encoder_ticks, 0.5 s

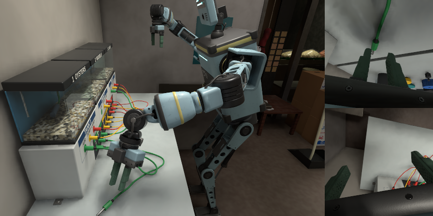R joints 146 51 -90 105 121 -110 36, 402 -257 377, -1 0 -100, -41 91 1, 110. L joints 114 65 -113 66 72 -58 64, 568 659 68, 29 40 -87, -80 60 2, 27. Torso joints 457. Base. Camera 476 1118 545, -8 -90 -42, -100 8 3
3704,2625,1021,3244,3420,802,2453,110,3347,2784,763,2794,2864,1390,2775,27,457,0,0,2048

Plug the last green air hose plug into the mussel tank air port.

3703,2625,1021,3243,3420,802,2452,110,3303,2743,774,2709,2895,1429,2739,27,457,0,0,2048
